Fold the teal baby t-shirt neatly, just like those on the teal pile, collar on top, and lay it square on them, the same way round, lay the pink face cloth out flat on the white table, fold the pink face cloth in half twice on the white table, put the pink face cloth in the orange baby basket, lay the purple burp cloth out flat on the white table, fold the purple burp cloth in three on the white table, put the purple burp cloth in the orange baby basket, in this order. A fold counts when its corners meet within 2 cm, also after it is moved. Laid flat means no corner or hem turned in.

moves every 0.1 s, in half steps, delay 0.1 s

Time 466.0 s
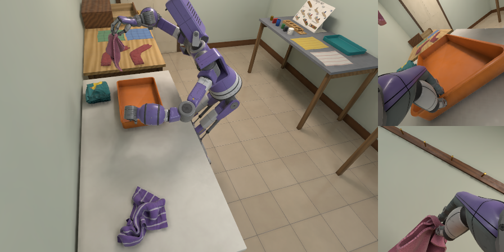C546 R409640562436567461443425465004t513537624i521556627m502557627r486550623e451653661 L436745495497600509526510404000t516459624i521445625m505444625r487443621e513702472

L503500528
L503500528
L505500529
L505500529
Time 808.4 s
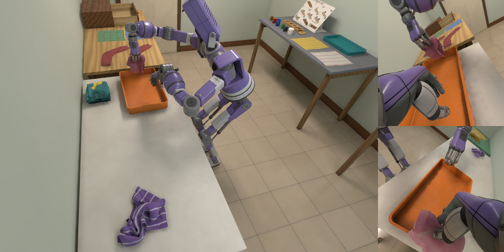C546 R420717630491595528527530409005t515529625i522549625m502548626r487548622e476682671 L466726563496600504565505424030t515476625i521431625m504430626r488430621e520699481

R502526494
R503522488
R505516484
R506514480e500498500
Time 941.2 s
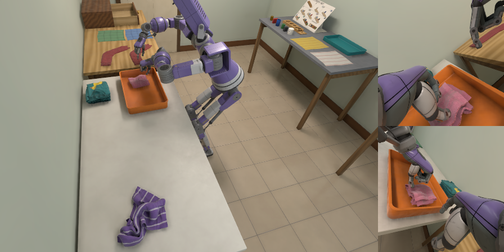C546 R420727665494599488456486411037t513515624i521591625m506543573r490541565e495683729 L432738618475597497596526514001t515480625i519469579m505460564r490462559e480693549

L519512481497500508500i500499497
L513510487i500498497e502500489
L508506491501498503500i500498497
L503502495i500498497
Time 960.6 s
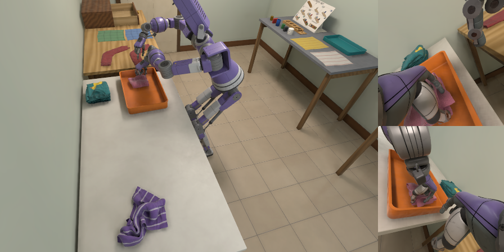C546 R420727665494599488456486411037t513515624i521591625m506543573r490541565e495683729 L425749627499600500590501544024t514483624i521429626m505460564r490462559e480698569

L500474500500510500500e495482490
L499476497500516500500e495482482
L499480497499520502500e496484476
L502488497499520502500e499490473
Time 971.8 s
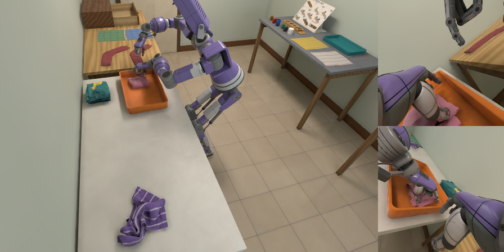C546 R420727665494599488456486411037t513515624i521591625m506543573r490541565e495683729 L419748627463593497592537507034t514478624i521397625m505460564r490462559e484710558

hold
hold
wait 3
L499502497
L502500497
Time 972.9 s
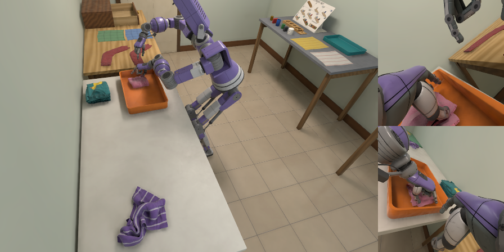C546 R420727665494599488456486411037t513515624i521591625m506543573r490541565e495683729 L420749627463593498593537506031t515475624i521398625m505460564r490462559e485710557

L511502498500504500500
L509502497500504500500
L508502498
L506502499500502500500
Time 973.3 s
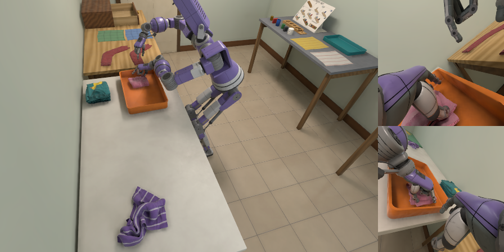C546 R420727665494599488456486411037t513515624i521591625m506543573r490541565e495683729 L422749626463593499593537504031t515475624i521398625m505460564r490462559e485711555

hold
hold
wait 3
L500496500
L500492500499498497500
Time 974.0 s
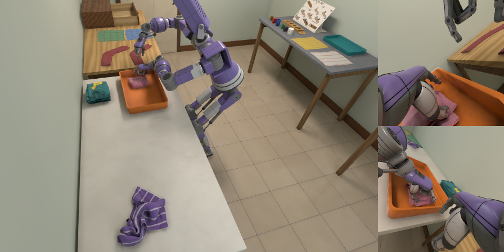C546 R420727665494599488456486411037t513515624i521591625m506543573r490541565e495683729 L423749626463593499593537503030t515474624i521398625m505460564r490462559e485711555

L499488502502496494500
L497484501500494493500
L496480499501492491500
L494478498500490488500
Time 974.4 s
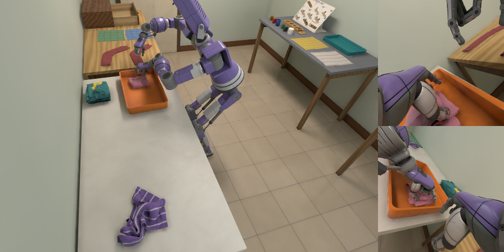C546 R420727665494599488456486411037t513515624i521591625m506543573r490541565e495683729 L423747626467594498594533506034t515477624i521398625m505460564r490462559e485710556

L494478498502490487500e490480515
L496478499502488487500e489476517
L494480494502486487500e487470513
L495482492502484487500e485466512
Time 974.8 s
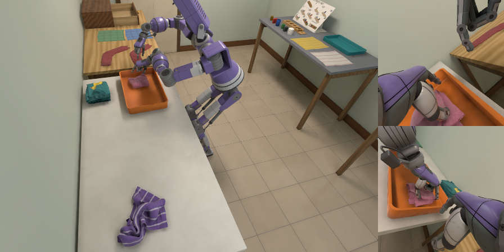C546 R420727665494599488456486411037t513515624i521591625m506543573r490541565e495683729 L422742626476597497596524514034t515478624i521398625m505460564r490462559e483706559

L495482490502484489500e487466508
L496486488502484489500e491472506
L498490489501488491500e494480506
L498494492502492494500e494484506
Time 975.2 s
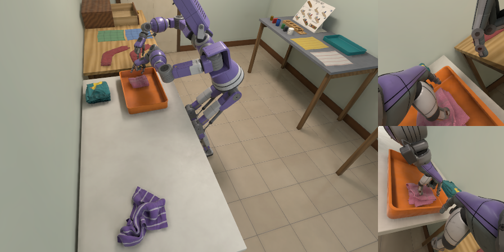C546 R420727665494599488456486411037t513515624i521591625m506543573r490541565e495683729 L421739624484599496595516525034t515478624i521398625m505460564r490462559e480700561

L499496497502496497500
hold
hold
hold
Lt500516500i500516500m500494537r499497535
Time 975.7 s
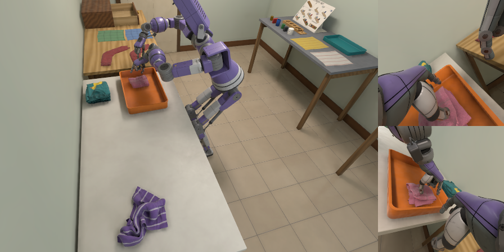C546 R420727665494599488456486411037t513515624i521591625m506543573r490541565e495683729 L421739623487599497595514528034t515478624i521398625m505460564r490462559e480698561

Lt500521500i500510500m499448561r498456562
Lt501523500i500499499m498442554r498439557
Lt500520499i500488499m498444523r498439527
Lt500515498i500490499m501479502r499465503
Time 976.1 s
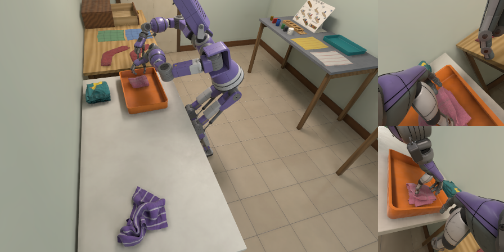C546 R420727665494599488456486411037t513515624i521591625m506543573r490541565e495683729 L421739623487599497595514528076t515500625i521404626m504413625r488418622e480698561

Lt500510499m500487500r500485499
Li500496499r500493499
hold
hold
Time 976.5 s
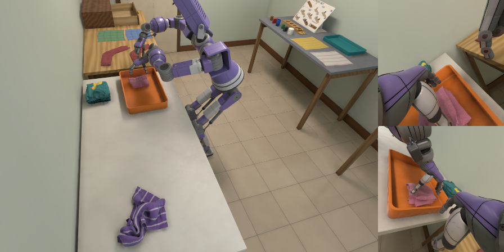C546 R420727665494599488456486411037t513515624i521591625m506543573r490541565e495683729 L421739623487599497595514528096t515513623i521395624m504395626r488394622e480698561

Rt500499500m500500501 Lr500499500
Rt500493501i500504501m500500512r500499505
Rt501485501i500510500m498511533r499501526
Rt502479500i500510500m498539548r498526551
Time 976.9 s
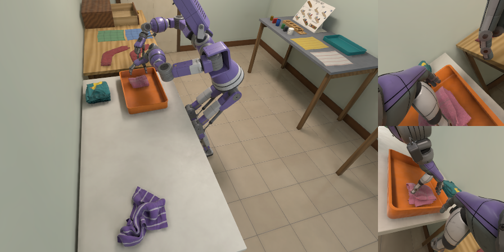C546 R420727665494599488456486411042t513511625i521594626m506543580r490540568e495683729 L421739623487599497595514528096t515512623i521394624m504394626r487393622e480698561

Rt502480498i500509498m498560538r497554551
Rt501487497m500552518r498563529
Ri500504499
Rt500497499r500518498
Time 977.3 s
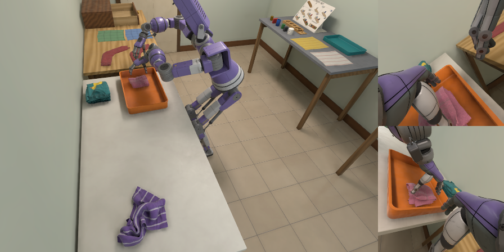C546 R420727665494599488456486411096t515490623i521604624m504601626r487595624e495683729 L421739623487599497595514528096t515512623i521394624m504394626r487393622e480698561

Rm500503500r500507498
hold
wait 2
R497498498500502500500t500511502i500494502m500494500r500494500 L498494492
R492496497500504500500t500517502i500489502m500488500r500488500 L496486483499500502500
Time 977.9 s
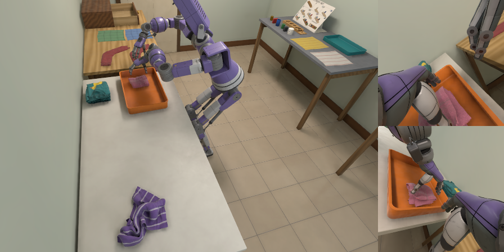C546 R420727665494599488456486411096t515487623i521606624m504607625r487607621e495683729 L421739623487599497595514528096t515512623i521394624m504394626r487393622e480698561

R489492495500508500500t500516501i500489501m500489500r500488500 L494478472e496474473
R485490493503512499500t500511500i500489500m500489500r500488500 L492474461e494460465
R480488490503514499500t500510500i500491499m500488500r500487500 L491468451499500502500e498462456
R478488486503514499500t500506500i500490500m500488500r500488500 L493466445e502474453
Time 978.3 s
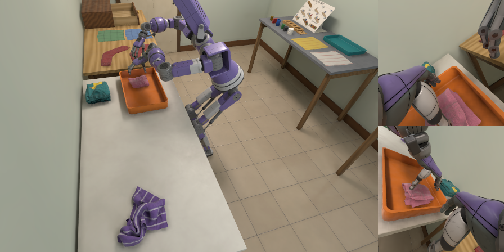C546 R418726664494599489452487413073t515505625i521593626m504594626r487593621e494684728 L420735618486599496595515528096t515512623i521394624m504394626r487393622e479693556

R479492484501516498500t500506500i500489500m500488500r500489500 L493468445499500502500e507480449
R478492483503518499500i500495500m500495500r500495500 L492470442
R478496483503518499500t500503500i500496500m500495500r500497500 L495476442498500503500
R479498481503516499500t500503500i500497500 L496480440
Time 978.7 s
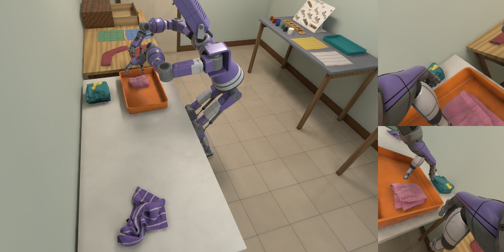C546 R413724661494599491442489419053t515512625i521581626m504580626r487579621e490687726 L419728606484599495595516528096t515512623i521394624m504394626r487393622e480689546

R479500477501518498500t500501500i500498500m500499500 L496484440498500503500
R481500471501520498500t500509499i500494499m500497499 L496486440499502504500
R482502465503520499500t500502500i500498500m500499500 L495486437499506504500
R484504459504520498500i501500500m499500500 L496486433499506504500
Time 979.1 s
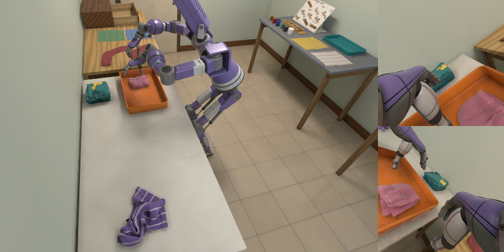C546 R409724656494600493431491428047t515516624i521578625m504578625r487579621e485690722 L418724594481598495594520527096t515512623i521394624m504394626r487393622e484688535

R484506454502520497500t500497500i500502500m500501500 L498488434499506504500
R484506451502520497500m500501500 L498490434499508504500
R487508451503520499500 L499492435498510503500
R487506446503520499500 L499492432498510503500
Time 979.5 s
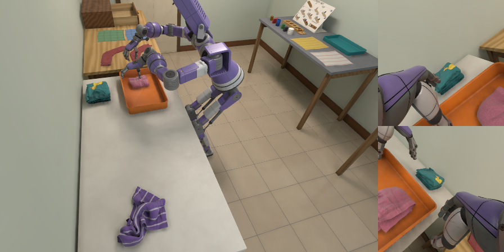C546 R406725647495600496422494438046t515516624i521577625m504578625r487579621e478695716 L417722580478597495595523522096t515512623i521394624m504394626r487393622e490687523

R488508445501520498500 L501494432499510504500
R487508446501518498500 L503494433499510504500
R487510446502518497500 L506496435501510503500
R488510445502518497500 L506498435500510500500e547490454
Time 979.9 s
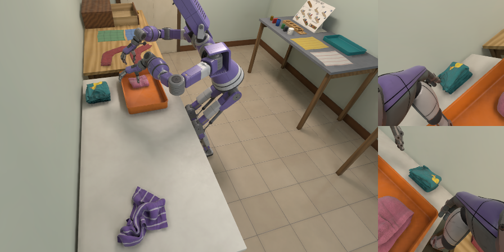C546 R403727636496600497414495450046t515516624i521578625m504578625r487579621e471699707 L417720566475597496596526514096t515512623i521394624m504394626r487393622e499688512

R488510442501516498500 L508500436500512500500e546486458
R489514443501514498500 L508498436500512500500
R489516440501514498500 L509498434500514500500
R490518439502514497500 L511502436500514500500
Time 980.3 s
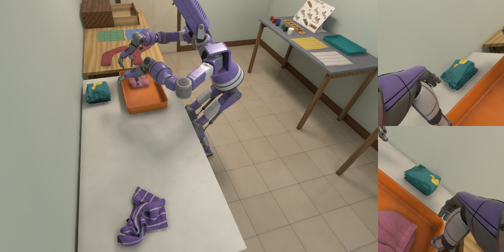C546 R400729624498600499408498461046t515516624i521578625m504578625r487579621e464703695 L419720553474597498596526506096t515512623i521394624m504394626r487393622e509686503

R492516442501514498500e477504444 L512500441500514500500
R496518447501512498500 L509500449500512500500
R495512461 L508498462500510500500
R497510472500504500500 L505500474500506500500
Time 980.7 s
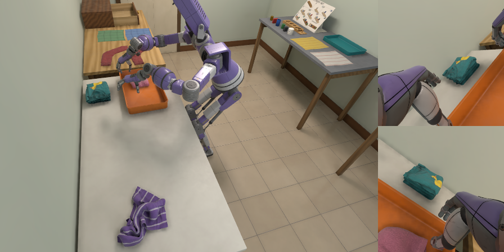C546 R399732612500600500405500470046t515516624i521578625m504578625r487579621e459704683 L421720541474597500596526497096t515512623i521394624m504394626r487393622e519685497

L503500485
R501502496
hold
hold
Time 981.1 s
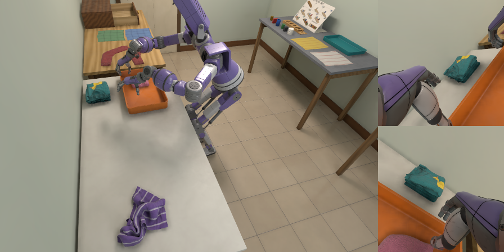C546 R399734609500600500404500472046t515516624i521578625m504578625r487579621e458705680 L421720537474596501596526494096t515512623i521394624m504394626r487393622e522685495

B496500500
B484500500
B467500501
B454500501
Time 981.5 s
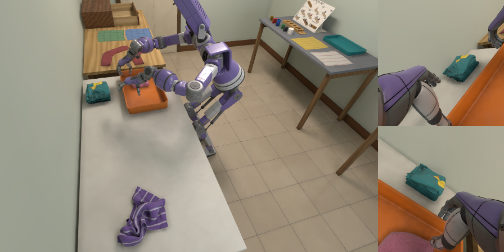C546 R401734609500600500404500472046t515516624i521578625m504578625r487579621e460705680 L424720538474597501596526494096t515512623i521394624m504394626r487393622e524685496

B449500501
B454500500
B466500500
L496504499 B483500500
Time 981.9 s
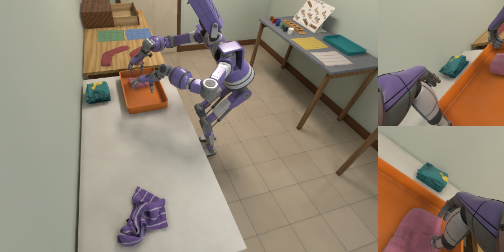C546 R422733615499600500404499471046t515516624i521578625m504578625r487579621e479705685 L445719544474596501596526495096t515512623i521394624m504394626r487393622e543685501

hold
hold
hold
hold
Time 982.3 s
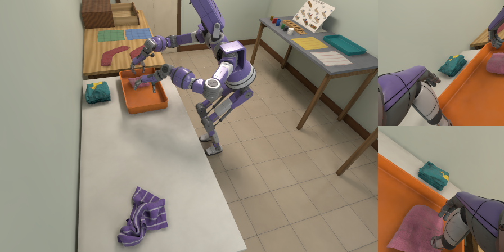C546 R423734616500600500404500471046t515516624i521578625m504578625r487579621e483705687 L446720544474597501596526495096t515512623i521394624m504394626r487393622e547685502

hold
hold
hold
R500504500
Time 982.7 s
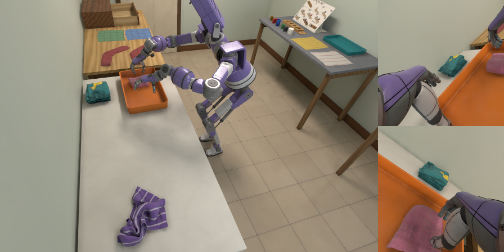C546 R423734616500600500404500471046t515516624i521578625m504578625r487579621e483705687 L446720544474597501596526495096t515512623i521394624m504394626r487393622e547685502

R502510501
R503516499
R504522501
R504526501
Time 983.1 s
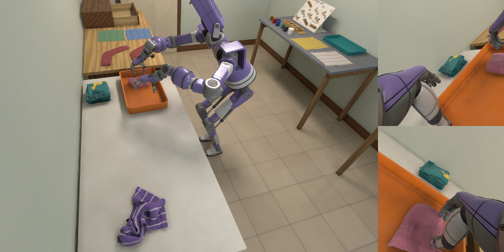C546 R424736616500600500404500471046t515516624i521578625m504578625r487579621e483706687 L447720544474597501596526495096t515512623i521394624m504394626r487393622e547685502

R503530502
R502530501
R502532501
R501530498
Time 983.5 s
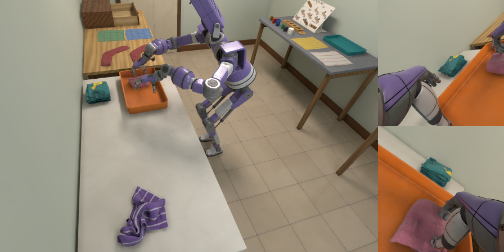C546 R424742616500600500404500471046t515516624i521578625m504578625r487579621e485709688 L447720544474597501596526495096t515512623i521394624m504394626r487393622e547685502

R501530498
R500528500
R500526500
R500520500
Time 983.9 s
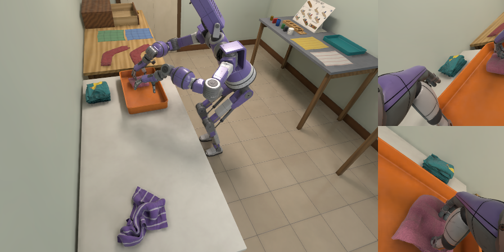C546 R424748616500600500404500471047t515516624i521578625m504578625r487579621e486711688 L447720544474597501596526495096t515512623i521394624m504394626r487393622e547685502

R500514500
R502514501
Rt501498501
hold
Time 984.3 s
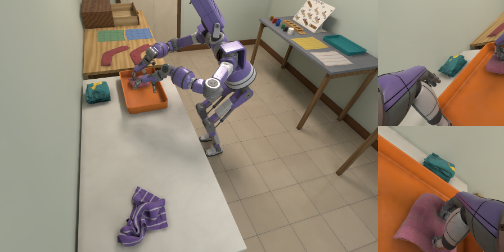C546 R424750616500600500404500471045t514517624i521577625m504578625r487579621e486712687 L447720544474597501596526495096t515512623i521394624m504394626r487393622e547685502

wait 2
R500506500t502497500
hold
R502506501i501501501
R502504501t502498501
Rt502498501
R500504500
hold
R500504500i500501500m499500500
hold
Ri499501499
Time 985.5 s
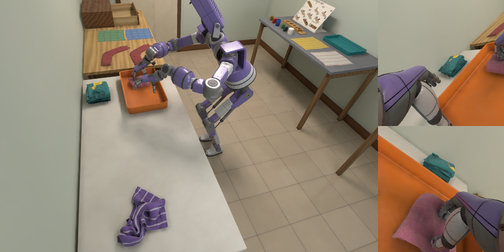C546 R425749616500600500404500471047t516515625i521578625m503578625r487579621e486712687 L447720544474597501596526495096t515512623i521394624m504394626r487393622e547685502

Rt501499500
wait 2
Rt500505500i500496500m501495500r500495500
hold
Rm501495500r500495500
R500502500t500505500i500496501m500495500r500495500
